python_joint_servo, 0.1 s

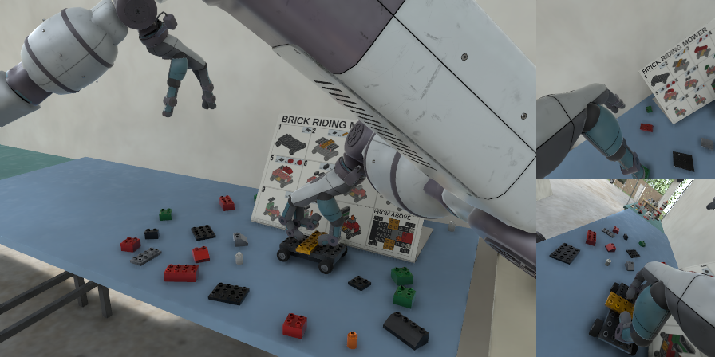R joints 51 40 -57 95 81 -64 -55, 586 -100 40, 0 -1 -100, -4 100 -1, 18, tips 24 31 133, 26 85 136, 9 54 92. L joints 39 43 -20 129 34 -96 39, 599 245 305, 0 0 -100, -100 0 0, 119, tips 21 14 152, 30 -130 154, 6 -130 154. Torso joints 535. Base. Camera -119 -468 447, 79 53 -31, 56 -83 -1
right.servo_j([0.891, 0.703, -0.997, 1.661, 1.413, -1.116, -0.968])
right.gripper.move(0.018)
right.move_thumb(0.024, 0.031, 0.133)
right.move_index(0.026, 0.085, 0.136)
right.move_middle(0.009, 0.054, 0.092)
left.servo_j([0.685, 0.757, -0.357, 2.252, 0.593, -1.683, 0.687])
left.gripper.move(0.119)
left.move_thumb(0.021, 0.014, 0.152)
left.move_index(0.030, -0.130, 0.154)
left.move_middle(0.006, -0.130, 0.154)
torso.move(0.535)
base.move(0.000, 0.000, 0.000)

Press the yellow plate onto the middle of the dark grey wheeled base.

right.servo_j([0.897, 0.706, -0.994, 1.669, 1.415, -1.124, -0.960])
right.gripper.move(0.017)
right.move_thumb(0.024, 0.033, 0.133)
right.move_index(0.026, 0.083, 0.135)
right.move_middle(0.009, 0.054, 0.093)
left.move_thumb(0.021, 0.013, 0.152)
